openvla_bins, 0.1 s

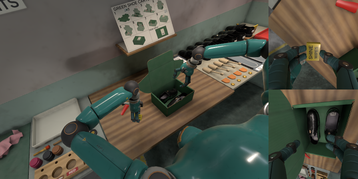R 307 -59 914, -22 60 77, 51 74 -43, 66, tips 0 -42 146, 12 42 146, -12 40 146. L 21 158 786, 14 70 70, 24 -71 67, 30, tips 0 24 146, 12 -24 147, -12 -23 147. Base. Camera 824, -14 -70 -70

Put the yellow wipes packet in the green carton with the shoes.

128 128 128 128 128 128 133 128 128 128 128 128 128 128 128 128 128 128 128 128 128 128 32 128 128 128 128 128 128 128 128 128 133 116 123
